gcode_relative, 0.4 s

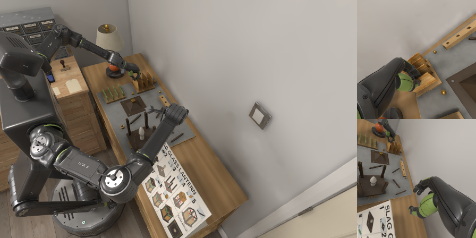R 523 -260 343, 0 1 -100, 65 76 0, 41, tips 15 19 124, 24 75 126, 6 75 125, -10 41 66, -22 39 59. L 570 335 111, 7 0 -100, -100 1 -7, 0, tips 15 -42 124, 23 -55 125, 6 -55 125, -10 -40 61, -20 -38 55. Base. Camera 192 -756 1130, 36 51 -78, 86 -50 8

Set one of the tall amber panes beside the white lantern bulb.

T1 G91 G1 X-0.1 Y0.3 Z0.1 A0.0 B0.0 C0.0 S41.4
T2 G91 G1 X-1.8 Y-6.1 Z45.8 A-0.1 B0.0 C-1.4 S0.0
